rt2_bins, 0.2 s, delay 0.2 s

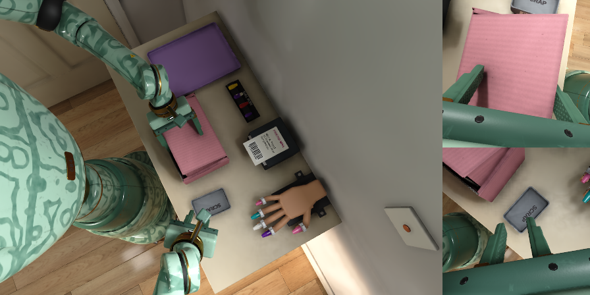R 366 -160 150, 19 42 -89, 91 -42 -1, 30. L 365 64 110, 16 -48 -86, -97 -25 -4, 92. Base. Camera 430 -154 897, 4 21 -98, 98 -22 0

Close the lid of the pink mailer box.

0 128 128 128 128 128 128 185 124 126 125 128 128 128 0 128 128 128
